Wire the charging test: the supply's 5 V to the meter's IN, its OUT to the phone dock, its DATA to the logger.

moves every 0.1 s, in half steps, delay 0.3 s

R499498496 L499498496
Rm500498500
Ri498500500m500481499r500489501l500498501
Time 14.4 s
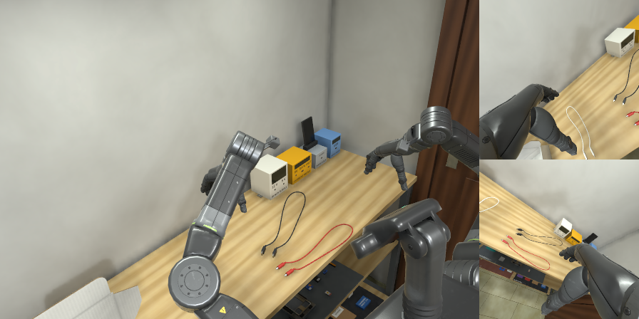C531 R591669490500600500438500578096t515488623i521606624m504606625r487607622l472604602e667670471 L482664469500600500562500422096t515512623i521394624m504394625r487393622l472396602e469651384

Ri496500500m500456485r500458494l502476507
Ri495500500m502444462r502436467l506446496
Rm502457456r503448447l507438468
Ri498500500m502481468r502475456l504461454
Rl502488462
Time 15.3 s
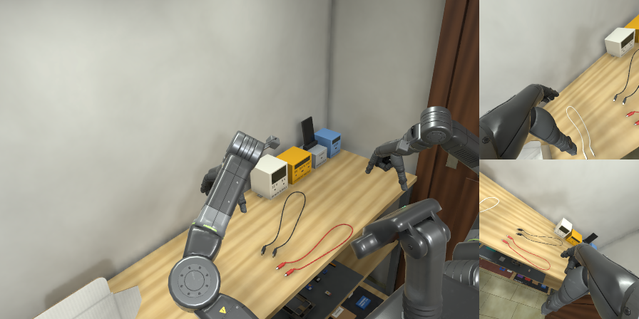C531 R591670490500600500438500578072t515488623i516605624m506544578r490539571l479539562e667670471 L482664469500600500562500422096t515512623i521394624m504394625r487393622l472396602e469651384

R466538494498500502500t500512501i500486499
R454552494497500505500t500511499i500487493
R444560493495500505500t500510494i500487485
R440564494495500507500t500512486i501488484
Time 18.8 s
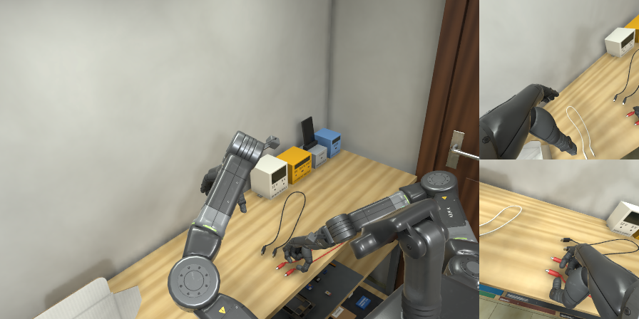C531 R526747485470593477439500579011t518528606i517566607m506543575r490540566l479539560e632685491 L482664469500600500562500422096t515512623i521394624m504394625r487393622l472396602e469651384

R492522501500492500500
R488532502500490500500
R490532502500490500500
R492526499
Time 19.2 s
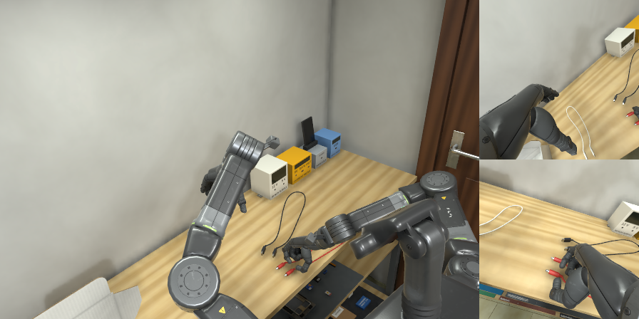C531 R525749485471593476436500577011t518528606i517566607m506543575r490540566l479539560e631686491 L482664468500600500562500422096t515512623i521394624m504394625r487393622l472396602e469651384

R496518499
R500510498
R500504498
hold
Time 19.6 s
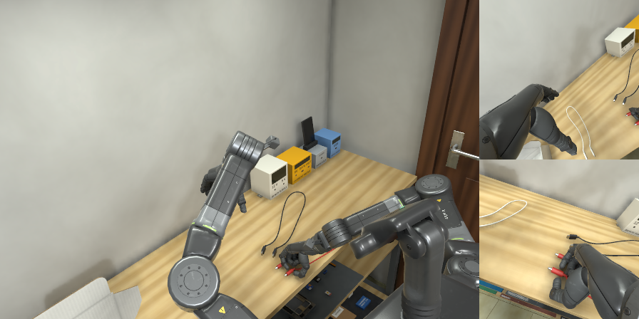C531 R523755486472593474433500574011t518528606i517566607m506543575r490540566l479539560e629689492 L482664469500600500562500422096t515512623i521394624m504394625r487393622l472396602e469651384

hold
Rt499503500i500497500
Rt500505500i501496500
Ri501496500
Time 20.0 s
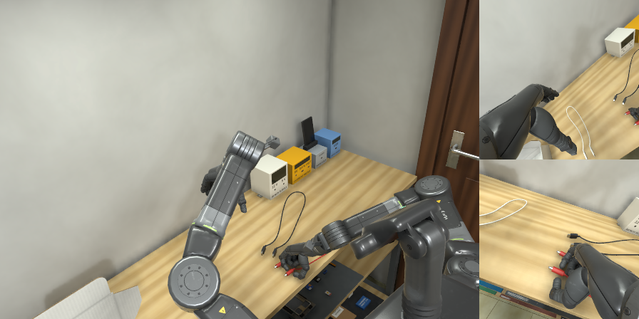C531 R523756486472593475433500574011t518529606i517566607m506543575r490540566l479539560e629689492 L483664468500600500562500422096t515512623i521394624m504394625r487393622l472396602e469651384

Ri501495500
Ri500496500
Ri500496501
Rt499502500i500496500
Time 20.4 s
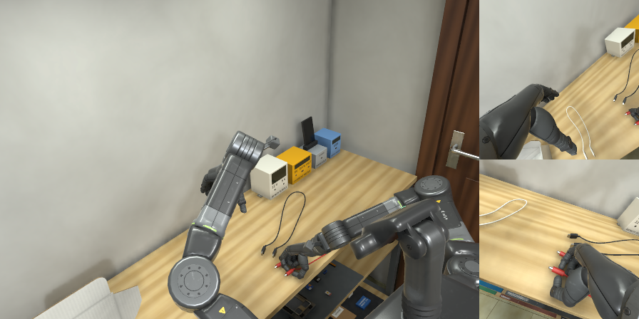C531 R523756486472593475433500574005t518532606i518562607m506543574r490540566l479539560e629689492 L482664469500600500562500422096t515512623i521394624m504394625r487393622l472396602e469651384

Rt499503500i500495500
Rt500499500i500499500
Rt500502499i500498499m500500499r500500499l500500499
Rt501504497i501495497m500500497r500500497l500500497
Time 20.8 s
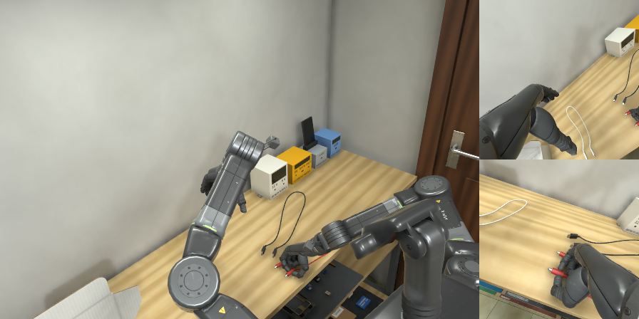C531 R523756486472593475433500574002t518534606i518558608m506543574r490540566l479539560e629689492 L482664469500600500562500422096t515512623i521394624m504394625r487393622l472396602e469651384

Rt501506497i501494497l501500497
Rm500500497r500500497
R502500498t500506498i501494498m500500497r500500497l501501497
Rm500500497
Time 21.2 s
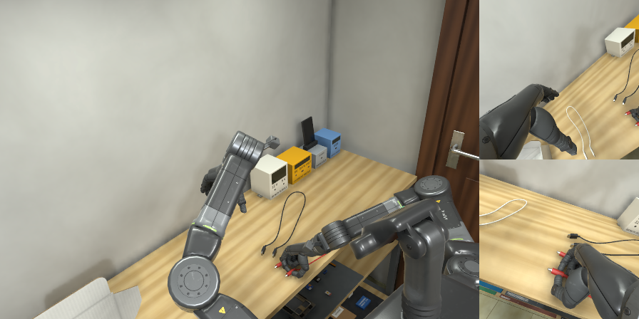C531 R523756486472593475433500574000t518535605i519557607m506543572r490540564l479539557e629689492 L482664469500600500562500422096t515512623i521394624m504394625r487393622l472396602e469651384

Rt500507498m500500497r500500497
Ri501494497m500500497r500500497l500500498
R502500500
R509498505m500500497r500501497l500500498
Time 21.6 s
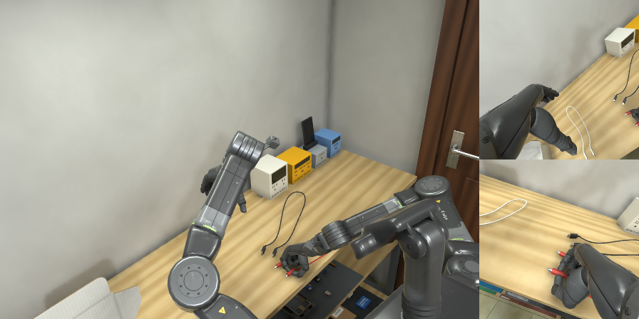C531 R523756486472593475433500574000t518535606i519556607m506543569r490540561l479540555e629689492 L482664468500600500562500422096t515512623i521394624m504394625r487393622l472396602e469651384

R516496511
R524494520m500500497l500501498
R526490524t501504498i501496498m500501498r500501499e525488494
R526484522t501502499i501497499r500502499e525482494
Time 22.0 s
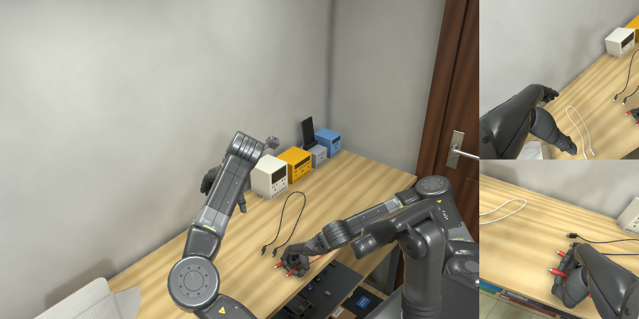C531 R524756486472593475433500574000t518535606i519556607m506544566r490541558l479540553e629689491 L482664468500600500562500422096t515512623i521394624m504394625r487393622l472396602e469651384

R519474515m500501501r499501500l500500501
R511460506500504500500i500497499m500500502r499500501
R505448503500512500500
R504452501500524500500
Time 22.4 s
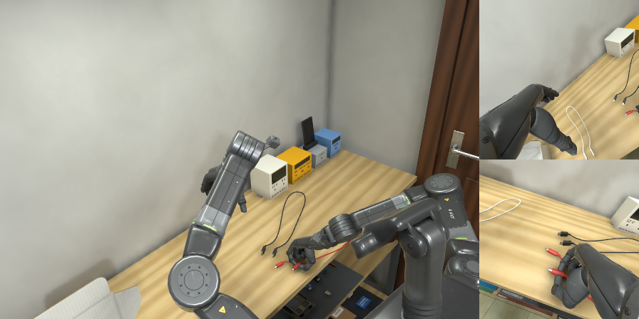C531 R530753492472593475433500574001t518534606i519557608m506544563r490542557l478541551e636686490 L483664469500600500562500422096t515512623i521394624m504394625r487393622l472396602e469651384

R504460501502532500500
R504470501502536500500
R505476503500538500500t500503498m500500501r500500501l501500501e482490503
R505482507500538500500t500504498i501496498m500501500r500501500l501500500
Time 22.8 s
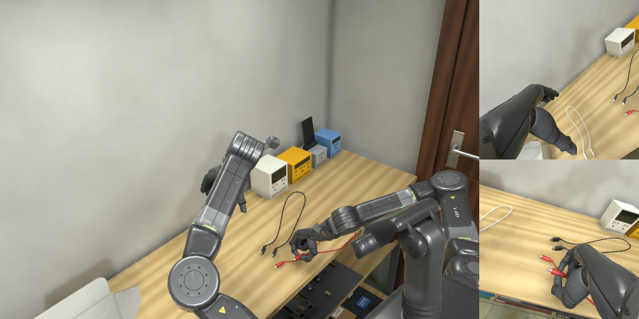C531 R531744493468593479445500584001t518534606i518557608m506544565r489542558l478541552e638684489 L482664469500600500562500422096t515512623i521394624m504394625r487393622l472396602e469651384

R506486509500538500500t500503499i500497498m500500501
R505492507500536498500i501497498
R504492510500536498500l500500501
R504492510500538500500r500499501
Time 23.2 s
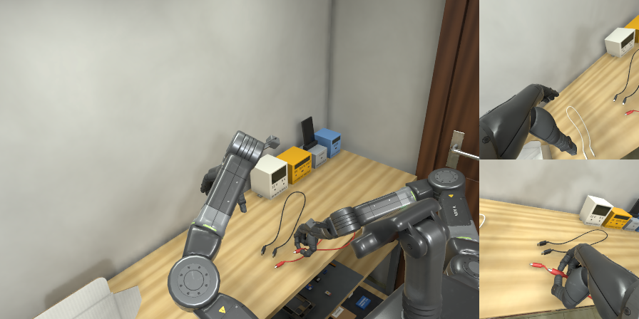C531 R532740495464592488467500594001t518535606i519557608m506545565r490542558l479541553e635682490 L482664469500600500562500422096t515512623i521394624m504394625r487393622l472396602e469650384

R504492511502538500500e465492506
R502494514502536500500e460492505
R501494516500538500500t501504498i500496498m500500499r500500499l501500500e462494505
R501494516500538500500t501503499i500497499e458498503
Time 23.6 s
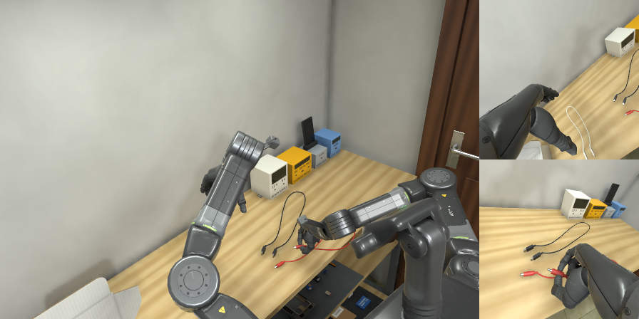C531 R533739498462592499497500600001t518534606i519557608m506544566r490542559l478541553e628682491 L482664469500600500562500422096t515512623i521394624m504394625r487393622l472396602e469651384

R499494516500538498500e456500504
R497496519500536498500e454500502
R494494521500536500500m500500501e453498500
R492494524502538500500e453498500
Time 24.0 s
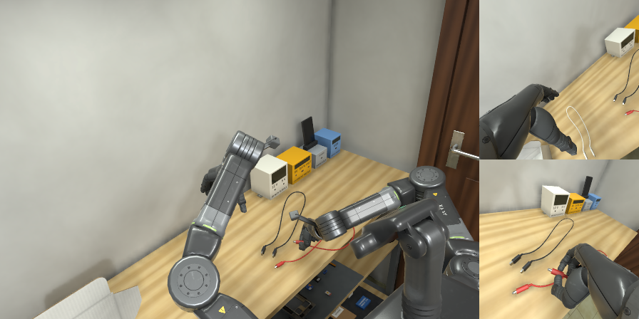C531 R533739502463592508520500598001t518534606i518557608m506544565r490542558l479541553e622681492 L482664469500600500562500422096t515512623i521394624m504394625r487393622l472396602e469651384

R487492529502538500500
R480494534500538500500
R474494539500534500500
R467496542500524500500
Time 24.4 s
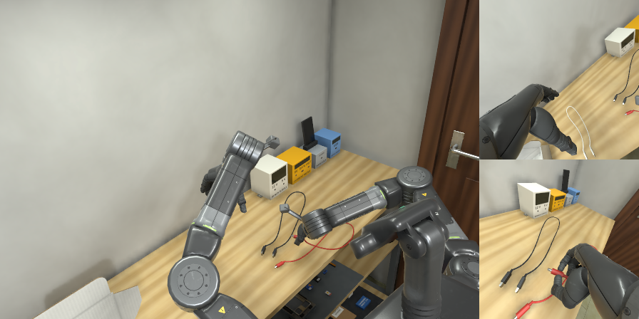C531 R532738507466593517546500589001t518534606i518557608m506544566r490542558l479541553e613681492 L482664469500600500562500422096t515512623i521394624m504394625r487393622l472396602e469651384

R464496541500512500500
R478496524i501497498
R493496507502502500500t501504498i501496498m500500499l500500499
Rt500503498i500497498
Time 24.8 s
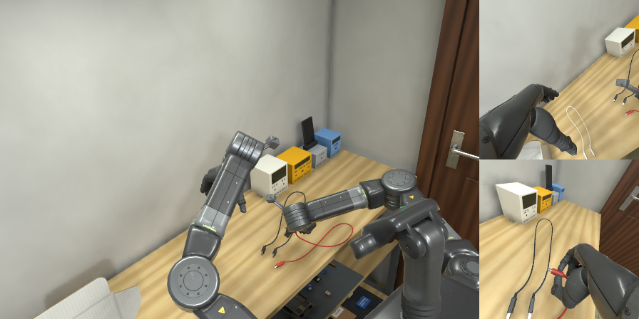C531 R525737517471593524564500577001t518534606i518557608m506544566r490542558l479541553e600682491 L482664469500600500562500422096t515512623i521394624m504394625r487393622l472396602e469651384

hold
Rt500503499l500500501 B501499500
Rm500500501r500500501 B506494498
B515486495
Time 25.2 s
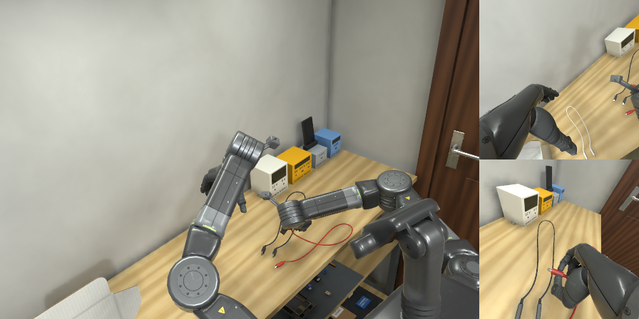C531 R524737519471593524565500576001t518534606i518557608m506544565r490542558l478541552e599682491 L482664468500600500562500422096t515512623i521394624m504394625r487393622l472396602e469651384

B525476492
B534468489
B541461487
B545458485
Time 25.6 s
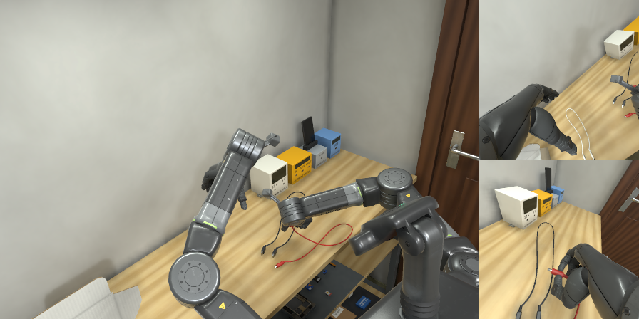C531 R526736523472593525565499576001t518534606i518557608m506544566r490542559l478541553e600682494 L483663473500600501561500421096t515512623i521394624m504394625r487393622l472396602e470651388

B546456485
B544458485
B542460487
B536466488
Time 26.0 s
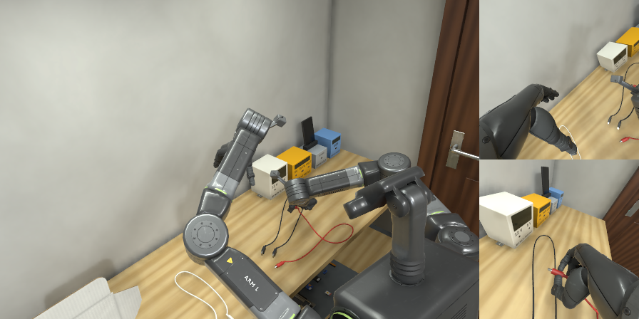C531 R535738551473593526568500573001t518534606i518557608m506544566r490542559l478541553e607683516 L490664503500600500558500419096t515512623i521394624m504394625r487393622l472396602e473651415

B527474491
B517484494
B508493498
hold
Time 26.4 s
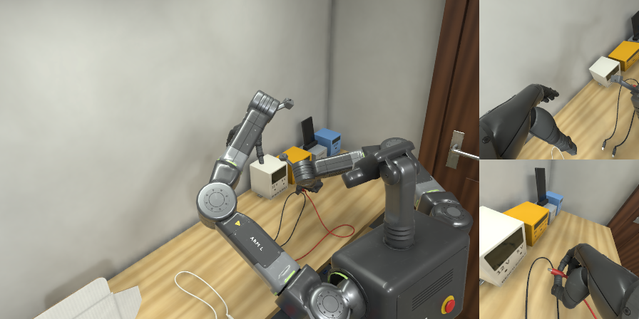C531 R544738575474593526571500571001t518534606i518557608m506544566r490542559l478541553e615682539 L498664529500600499555500417096t515512623i521394624m504394625r487393622l472396602e477651442

hold
hold
hold
hold
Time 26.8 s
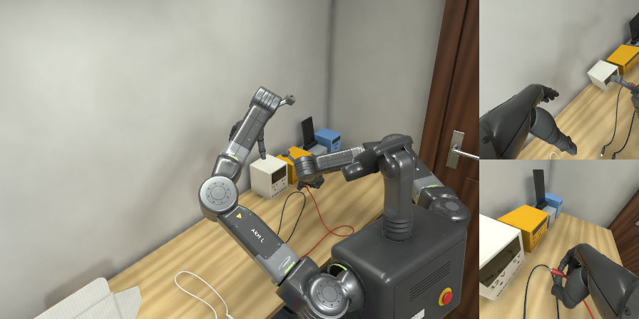C531 R545737578474593527571500570001t518534606i518557608m506544566r490542559l478541553e617682544 L499663532500600500555500416096t515512623i521394624m504394625r487393622l472396602e478651449

hold
hold
hold
hold
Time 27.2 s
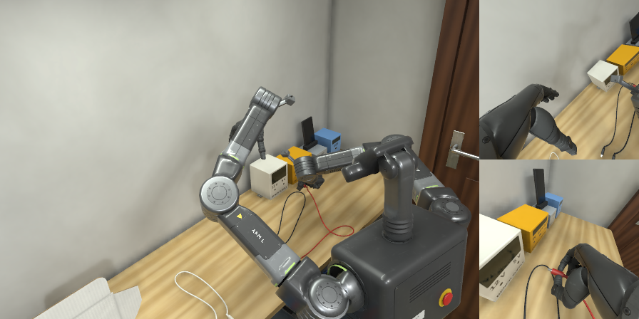C531 R545737579474593527571500570001t518534606i518557608m506544566r490542559l478541553e617682544 L499664533500600500555500416096t515512623i521394624m504394625r487393622l472396602e478651450

hold
R487520517
R473540533
R463548545
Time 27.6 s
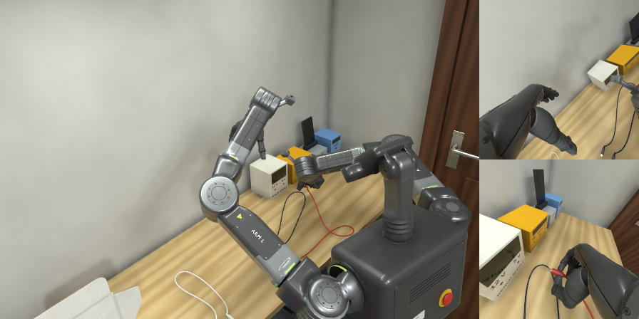C531 R545737579474593527571500570001t518534606i518557608m506544566r490542559l478541553e617682544 L499664533500600500555500416096t515512623i521394624m504394625r487393622l472396602e478651450

R460536548t501504498i501496498m500500499r500501499l501500499
R462522541t501505498m500501498r500501498
R471508529502500502500t501506497i501495497l500501498
R485498517i501494497m500501498r500501498
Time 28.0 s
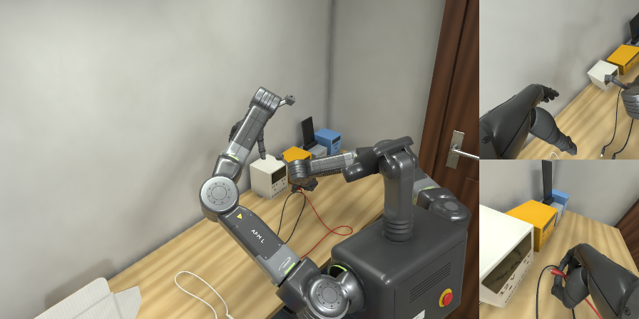C531 R540745586474593527571500570001t518534606i518557608m506544566r490542559l478541553e612687544 L499664533500600500555500416096t515512623i521394624m504394625r487393622l472396602e478651450

Ri501495498
Rt501503499i501497499
Rm500499501r500499501l501500501
R500498498i500497498m500499502l501499501
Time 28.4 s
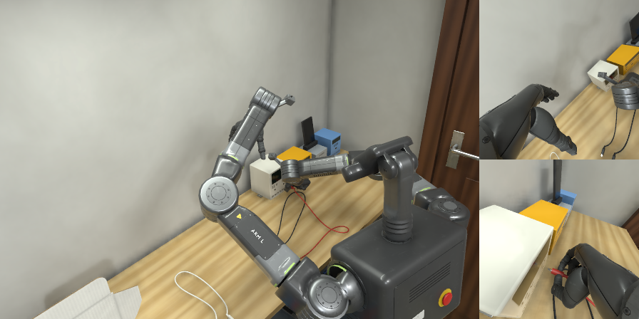C531 R534747592474593527571500570001t518535606i519556608m506545564r490543557l478542552e604690542 L499664533500600500555500416096t515512623i521394624m504394625r487393622l472396602e478651450

R494496501500502500500r500499502e487494496
R490496504t500503499l500499501
R490494504
R494496503
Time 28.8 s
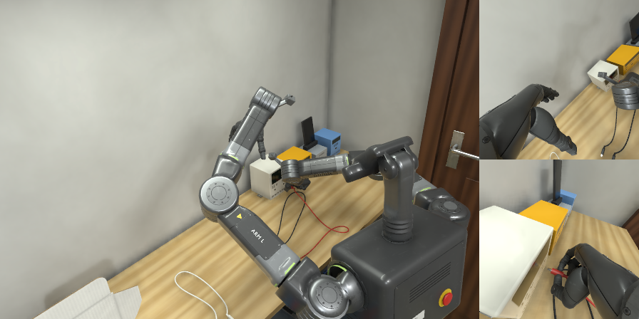C531 R534747592474592527571500570001t518535606i519557608m506544565r490542557l478541552e604690542 L499664533500600500555500416096t515512623i521394624m504394625r487393622l472396602e478651450

R496496503
R496496503
R498498500497500505500
R500498498495500505500
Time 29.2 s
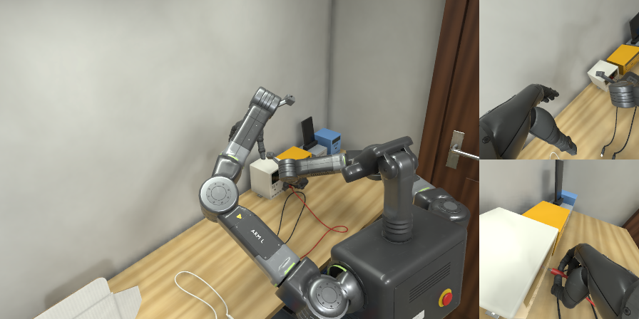C531 R533747593474593527572500569001t518535606i518557608m506544565r490542558l478540553e602689541 L499664533500600500555500416096t515512623i521394624m504394625r487393622l472396602e478651450

R502498500502500498500
R500498500509500492500
R500500498504500497500
R500500500493500507500
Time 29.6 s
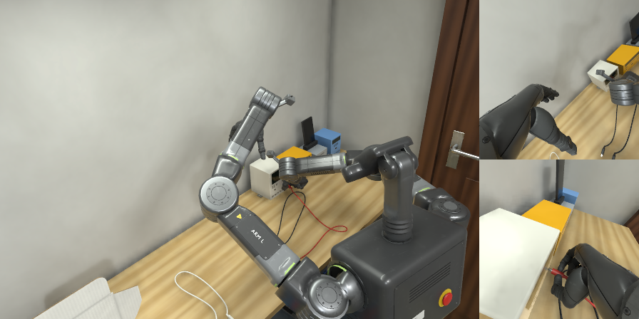C531 R532747594472593525572503569001t518535606i519557608m506544565r490542558l478540553e602689541 L499664533500600500555500416096t515512623i521394624m504394625r487393622l472396602e478651450

R502498502498500502500
R502498500507500493500
R498496498502500498500
R496496501493500507500
